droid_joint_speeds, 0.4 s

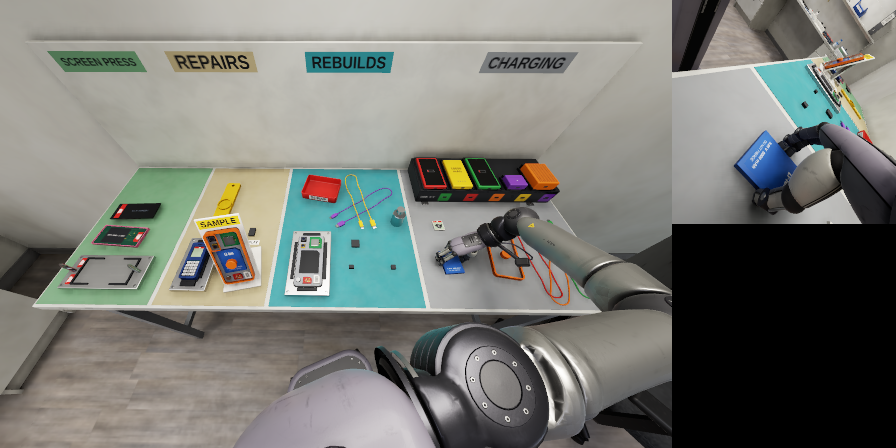R joints 95 106 59 86 130 71 71, 271 -457 12, 0 0 -100, 29 96 0, 52, tips 13 8 105, 20 73 106, 5 72 105, -8 34 51. Torso joints 804. Base. Head -21 55. Camera 117 -28 626, 54 -20 -82, -35 -94 0

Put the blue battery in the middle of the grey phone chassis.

[0.00, 0.07, 0.15, 0.09, -0.08, 0.10, 0.12, 0.54, 0.002, 0.006, -0.001, 0.000, -0.003, 0.000, 0.000, 0.000, 0.000, 0.000, 0.003, -0.006, 0.000, 0.000, 0.000, 0.000, 0.00, 0.00]
